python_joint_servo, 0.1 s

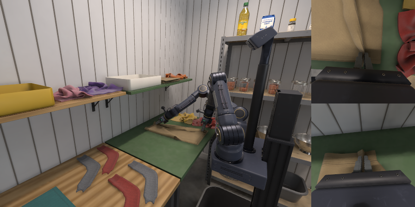R joints -1 65 24 78 -117 40 96, 710 -44 34, 77 0 -64, 0 -100 0, 7. L joints -61 53 -2 102 -30 40 84, 311 -151 35, 20 0 -98, 0 -100 0, 6. Torso joints 442. Base. Camera -29 1035 585, 56 -79 -27, -82 -58 1
right.servo_j([-0.025, 1.141, 0.422, 1.368, -2.047, 0.700, 1.676])
right.gripper.move(0.007)
left.servo_j([-1.066, 0.932, -0.037, 1.782, -0.523, 0.696, 1.457])
left.gripper.move(0.006)
torso.move(0.442)
base.move(0.000, 0.000, 0.000)

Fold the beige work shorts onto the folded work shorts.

right.servo_j([-0.021, 1.139, 0.421, 1.369, -2.047, 0.696, 1.675])
right.gripper.move(0.028)
left.servo_j([-1.075, 0.935, -0.037, 1.786, -0.521, 0.693, 1.466])
left.gripper.move(0.027)
